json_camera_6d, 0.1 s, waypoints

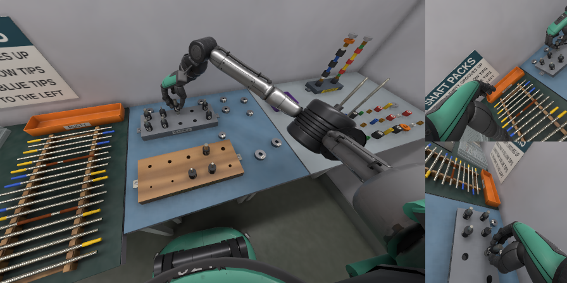R -134 -137 526, -4 59 81, -95 -27 15, 15, tips 15 32 124, 24 63 125, 6 63 125, -10 40 59, -21 39 54. L -444 -43 226, -4 59 81, 18 80 -57, 96, tips 15 12 123, 21 -106 124, 4 -106 125, -13 -107 122, -28 -104 102. Camera 421, 4 -59 -81
{"right": {"position": [-0.134, -0.137, 0.526], "rotation": [-0.308, 0.764, -0.567, -0.951, -0.271, 0.151], "gripper": 0.015, "thumb": [0.015, 0.032, 0.124], "index": [0.024, 0.063, 0.125], "middle": [0.006, 0.063, 0.125], "ring": [-0.010, 0.040, 0.059], "little": [-0.021, 0.039, 0.054]}, "left": {"position": [-0.444, -0.043, 0.226], "rotation": [0.983, -0.127, 0.135, 0.182, 0.801, -0.571], "gripper": 0.096, "thumb": [0.015, 0.012, 0.123], "index": [0.021, -0.106, 0.124], "middle": [0.004, -0.106, 0.125], "ring": [-0.013, -0.107, 0.122], "little": [-0.028, -0.104, 0.102]}}

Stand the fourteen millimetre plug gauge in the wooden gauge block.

{"right": {"position": [-0.126, -0.154, 0.490], "rotation": [-0.308, 0.764, -0.567, -0.951, -0.271, 0.151], "gripper": 0.001, "thumb": [0.016, 0.041, 0.121], "index": [0.023, 0.056, 0.123], "middle": [0.006, 0.060, 0.124], "ring": [-0.010, 0.041, 0.058], "little": [-0.021, 0.040, 0.052]}, "left": {"position": [-0.444, -0.043, 0.226], "rotation": [0.983, -0.126, 0.135, 0.181, 0.801, -0.571], "gripper": 0.096, "thumb": [0.015, 0.012, 0.123], "index": [0.021, -0.106, 0.124], "middle": [0.004, -0.106, 0.125], "ring": [-0.013, -0.107, 0.122], "little": [-0.028, -0.104, 0.102]}}
